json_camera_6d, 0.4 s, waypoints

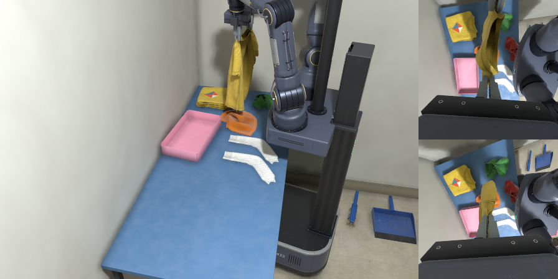R 195 -544 1795, -1 83 55, 90 25 -36, 3. L 131 -465 1693, 7 75 66, 90 24 -37, 4. Base. Camera 1159, -3 -80 -60
{"right": {"position": [0.195, -0.544, 1.795], "rotation": [0.438, -0.494, 0.751, 0.899, 0.245, -0.363], "gripper": 0.003}, "left": {"position": [0.131, -0.465, 1.693], "rotation": [0.436, -0.619, 0.654, 0.897, 0.239, -0.372], "gripper": 0.004}, "base": [0.000, 0.000, 0.000]}

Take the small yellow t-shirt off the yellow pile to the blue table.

{"right": {"position": [0.195, -0.544, 1.795], "rotation": [0.439, -0.496, 0.750, 0.899, 0.246, -0.363], "gripper": 0.001}, "left": {"position": [0.131, -0.465, 1.693], "rotation": [0.437, -0.620, 0.652, 0.896, 0.239, -0.373], "gripper": 0.001}, "base": [-0.029, 0.079, 0.030]}
